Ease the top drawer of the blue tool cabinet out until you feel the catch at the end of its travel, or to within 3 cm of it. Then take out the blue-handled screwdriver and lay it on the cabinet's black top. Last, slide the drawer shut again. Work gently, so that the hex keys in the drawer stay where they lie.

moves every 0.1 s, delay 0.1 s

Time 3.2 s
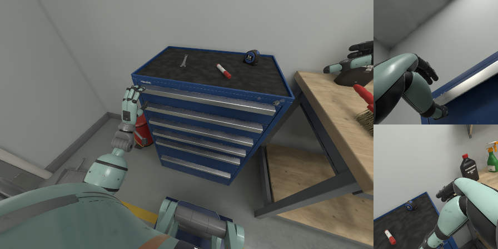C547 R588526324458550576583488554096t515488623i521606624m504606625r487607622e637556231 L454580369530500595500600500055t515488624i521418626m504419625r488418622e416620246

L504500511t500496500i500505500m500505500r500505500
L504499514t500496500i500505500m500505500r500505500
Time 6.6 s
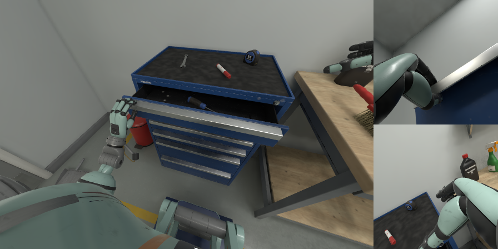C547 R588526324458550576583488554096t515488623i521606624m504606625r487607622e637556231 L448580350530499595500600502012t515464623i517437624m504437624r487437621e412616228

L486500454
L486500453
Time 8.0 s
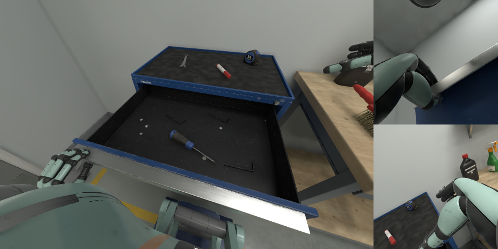C547 R588526324458550576583488554096t515488623i521606624m504606625r487607622e637556231 L431579295530498596500600502012t514464623i519437624m504437624r487437621e419578175

hold
hold
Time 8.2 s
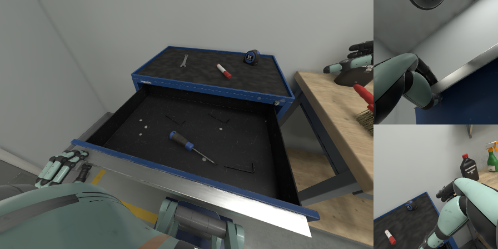C547 R588526324458550576583488554096t515488623i521606624m504606625r487607622e637556231 L431579294530498595500600502012t514464623i519437624m504437624r487437621e422578174

L500501499
L500501497e501505503
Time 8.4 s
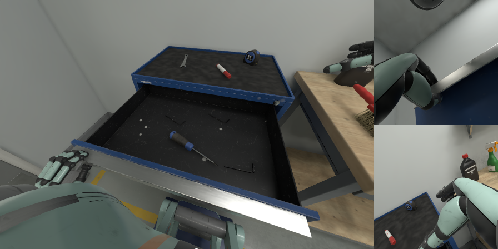C547 R588526324458550576583488554096t515488623i521606624m504606625r487607622e637556231 L431579294530498595500600502012t514464623i519437624m504437624r487437621e422578174

L499501495e505505501
L498501494e507505501
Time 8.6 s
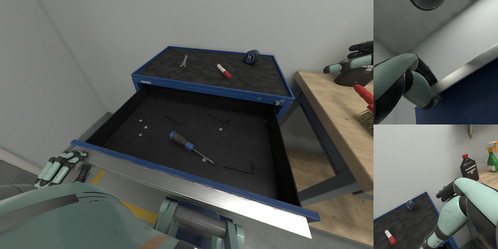C547 R588526324458550576583488554096t515488623i521606624m504606625r487607622e637556231 L430580293530498595500600502012t514464623i519437625m504437624r487437621e423578174

L498501493e507505501
L499501494e506504501
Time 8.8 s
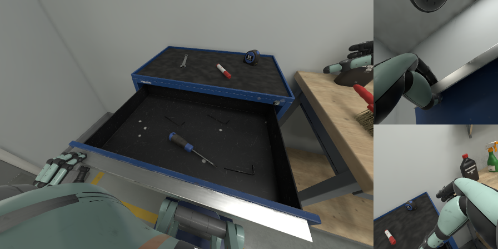C547 R588526324458550576583488554096t515488623i521606624m504606625r487607622e637556231 L430580292530498595500600502012t514464623i519437625m504437624r487437621e425578173

L499501494e505504501
L499501494e505504501
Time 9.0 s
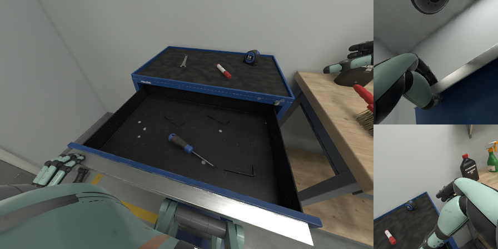C547 R588526324458550576583488554096t515488623i521606624m504606625r487607622e637556231 L430580291530498595500600501012t514464623i519437625m504437624r487437621e427578172

L500500499500500500500e495506504
L500500499499500500500
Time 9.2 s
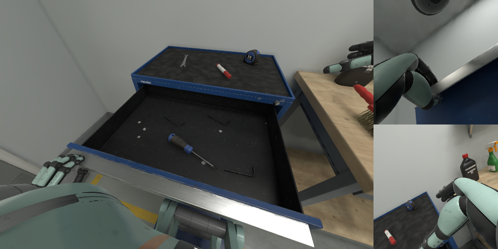C547 R588526324458550576583488554096t515488623i521606624m504606625r487607622e637556230 L429580291530498595500600502012t514464623i519437625m504437625r487436621e429578172

hold
hold
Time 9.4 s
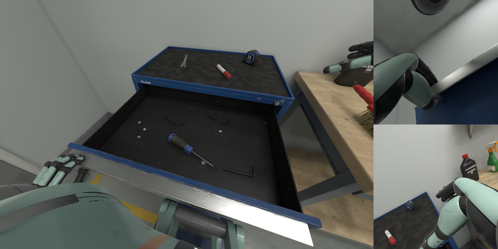C547 R588526324458550576583488554096t515488623i521606624m504606625r487607622e637556231 L430580291530498595501600502012t514464623i519437625m504437624r487437621e428578173

hold
hold
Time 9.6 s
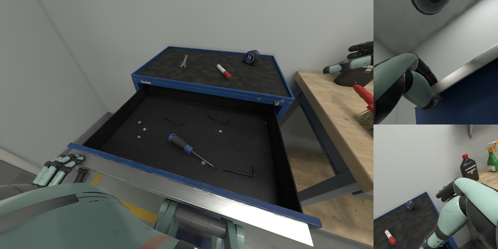C547 R588526324458550576583488554096t515488623i521606624m504606625r487607622e637556231 L430580291530498595500600502012t514464623i519438625m504437624r487437621e428578172

R496497497499502501500t500502501i500498501m500498500r500498500
R492494497498505503500t500505501i500495501m500494500r500495500
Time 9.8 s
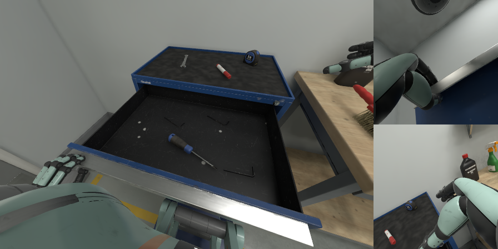C547 R588526324458550576583488554096t515488623i521606624m504606625r487607622e637556231 L430580291530498595500600502012t514464623i519437625m504437624r487437621e428578172

R485488497496510507500t500508501i500492501m500491500r500491500
R480485496493513509500t500510501i500490500m500490500r500490500e483481555
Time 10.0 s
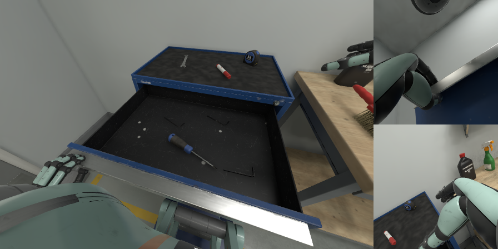C547 R586525324460550577586492550095t515492624i521602625m504602625r487603622e636555235 L430580291530498595500600502012t514464623i519438625m504437624r487437621e428578172

R479484496493513509500t500511500i500490500m500490500r500489500e481476552
R480486496493512508500t500511500i500490500m500489500r500489500e483470540
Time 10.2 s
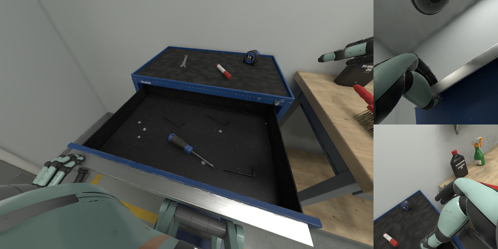C547 R582522323464552578591501541082t515498625i521595625m504596625r487596622e633551246 L430580291530498595501600502012t514464623i519438625m504437624r487437621e428578172

R481487496493512508500t500511500i500490500m500489500r500489500e490458523 Le495504503
R482487495494512508500t500503500i500498500m500499500r500494500e494444507
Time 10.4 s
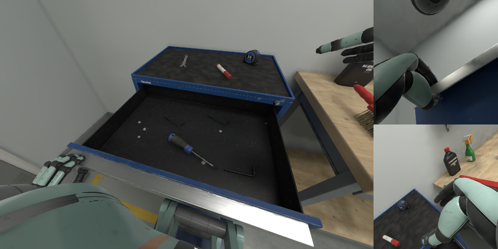C547 R578519323468554578594508533069t515505624i521589625m504589625r488589622e629544255 L430580291530498595501600502012t514464623i519438625m504437624r487437621e428578172

R482488495493512508500t501517499i500491500m500496500r500495500e495439498
R482488495493513509500t500501500i500498500r500499500e490442498 Lt504464481i501525489r500505499
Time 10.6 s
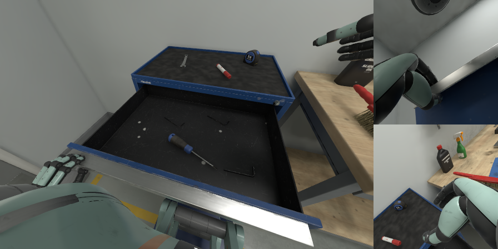C547 R574517323472555578596515524063t515508625i521586625m504587625r488585622e628531257 L430580291530498595501600502012t514464623i519438625m504437624r487437621e428578172

R480488495492514510500t500502500i500496500m500495500r500497500e484445500
R475488495490516512500m500496500e475445504
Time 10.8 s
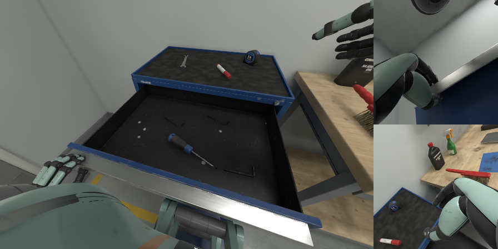C547 R571515322476558578596523513053t516515624i521582625m504584625r488583622e626518256 L429580291530498595501600502012t514464623i523438625m504437624r487436621e428578172

R471486495489519514500m500498500e467444506 L501501498i496521492r501506498
R469488495489521514500e463452509
